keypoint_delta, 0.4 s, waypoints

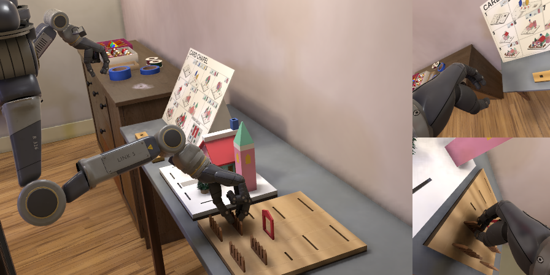R 11 606 954, 17 89 -43, 93 0 36, 4, tips 15 37 124, 24 56 126, 6 56 125, -10 40 66, -21 39 60. L -433 411 1685, 0 100 0, -70 0 -72, 28, tips 15 -25 124, 24 -68 125, 6 -68 125, -10 -40 66, -21 -39 59. Base. Camera 635, -4 39 92, 100 9 0

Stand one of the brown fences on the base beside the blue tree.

R500500500504499501496499498t500506499i500495499m500496499r500500498l500500498 L500500501503500503497501495t500499500i500501500m500501500r500500500l500500500 B500500500
